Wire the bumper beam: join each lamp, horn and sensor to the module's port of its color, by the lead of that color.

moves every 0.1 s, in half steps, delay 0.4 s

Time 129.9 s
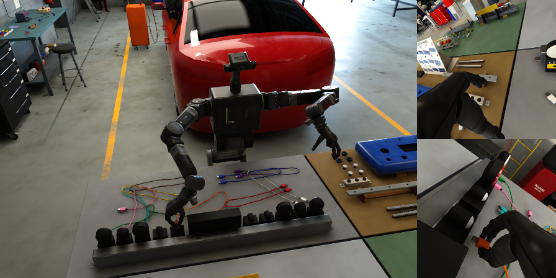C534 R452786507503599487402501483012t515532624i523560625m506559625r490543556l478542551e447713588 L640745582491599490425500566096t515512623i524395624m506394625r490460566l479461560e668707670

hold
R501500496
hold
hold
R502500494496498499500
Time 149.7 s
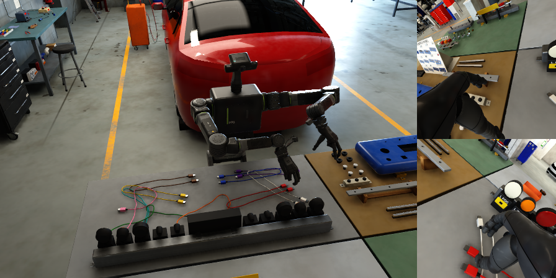C534 R597779571513599505540499408044t515517624i524576625m506576625r490540566l479539560e501732586 L641745582491599490425500566096t515512623i524395624m506394625r490460566l479461560e668707670

hold
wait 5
R502512504500502500500t500505500i500495500m500495500
R506528505500504500500
R511546506500506500500i500495500m500495500
R512552507500508500500t500504500i500495500m500495500
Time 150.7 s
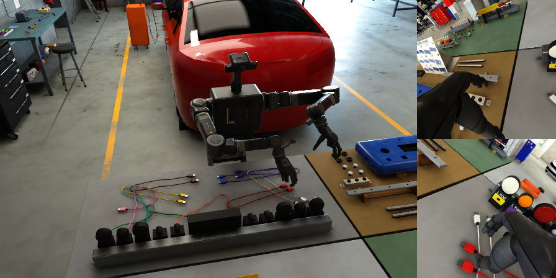C534 R596780570513599505539499408044t515517624i524576625m506576625r490540566l479539560e500732585 L641745582491599490425500566096t515512623i524395624m506394625r490460566l479461560e668707670

R506548505t500504500
R502534504
R497522500t501505499i500497499m500497499l500500499
R499514502t500501500i501500500m500499500l501500500
Rt501506499i500497500m500497499l500500499
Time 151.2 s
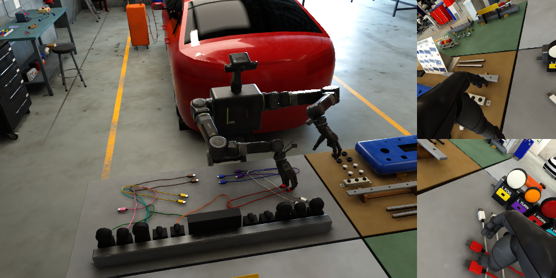C534 R598789571512599505535500406033t515522624i524570625m506570625r490540566l479539560e503737587 L641745582491599490425500566096t515512623i524395624m506394625r490460566l479461560e668707670

R497500503t501514497i499493499m500493498r500500497l500500498
R496498502t500499500i500501500m500501500r500501500l500500501
Rt499495501r500500501l500500501
Rt499492502i500505501m500505502
Rt500496501i500502501m500502501
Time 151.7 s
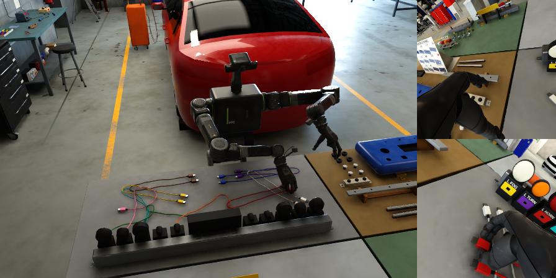C534 R599795571513599504535500406022t515529624i524566625m506566625r490540566l479539559e504740588 L641745582491599490425500566096t515512623i524395624m506394625r490460566l479461560e668707670

Rt500505500i500496500m500495500
R497496503t500507500i500494500
Ri500494500m500494500
R497496503t500505500i500494500m500495500
Rt500499500i500494500m500497500
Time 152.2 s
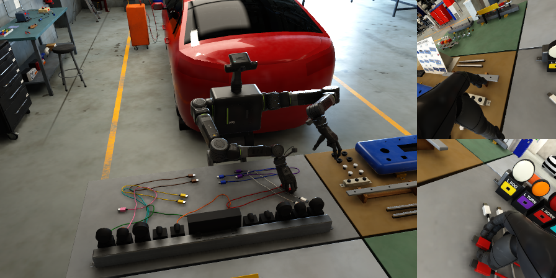C534 R598795571513599504535500406027t515526625i524568626m506568626r490540566l478539560e504740588 L641745582491599490425500566096t515512623i524395624m506394625r490460566l479461560e668707670

Rt500504499i500498499m500498499
Rt501509497i499497498m500497498r500501498l501500498
R499500502t502515496i499497498m500496498r500500497
R499504502t502513496i499495498l501500497
R497508503m499495498r500500497
